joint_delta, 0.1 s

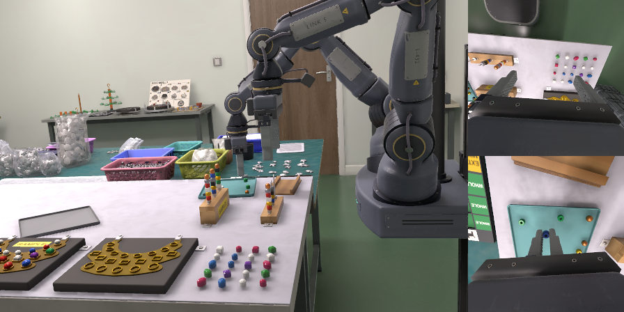R joints -21 47 -21 84 -6 53 -4, 538 -150 910, 0 0 -100, -24 97 0, 12. L joints -6 0 -14 105 -21 73 -2, 363 330 1079, 0 0 -100, 0 100 0, 110. Torso joints 526. Base. Camera 208 1390 1297, 22 -95 -21, -98 -20 -8

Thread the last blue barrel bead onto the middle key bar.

R444484505531495503537488 B500500500
